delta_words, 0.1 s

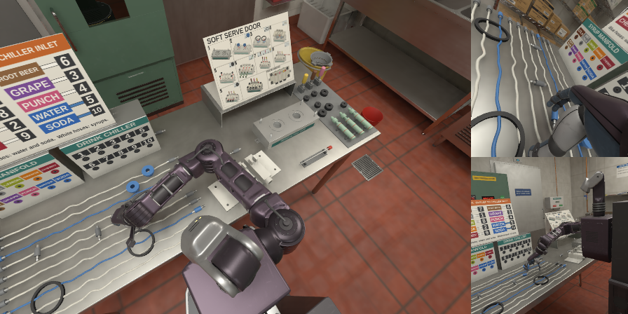R -345 819 207, 0 100 0, -97 0 23, 64, tips 13 1 104, 20 78 105, 5 78 105, -8 34 56, -18 33 50. Base. Camera 1703, 3 86 52, 100 -4 0

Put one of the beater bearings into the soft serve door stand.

R left 9 up 3 away 40 tipaway 0 close 1t500500500i500500500m500500500r500500500l500500500 B500500500
